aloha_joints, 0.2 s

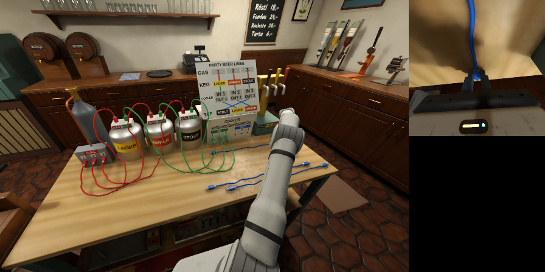R joints 43 61 46 -27 55 60, 593 -613 816, -1 -50 -86, 100 -2 0, 15. Torso joints 350. Base. Camera 8 129 1396, 78 -20 -60, -24 -97 0
[0.752, 1.061, 0.811, -0.476, 0.952, 1.055, 0.14, 0.350, 0.000, 0.000, 0.000]

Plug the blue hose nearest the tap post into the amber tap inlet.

[0.762, 1.043, 0.811, -0.460, 0.953, 1.018, 0.00, 0.350, 0.000, 0.000, 0.000]
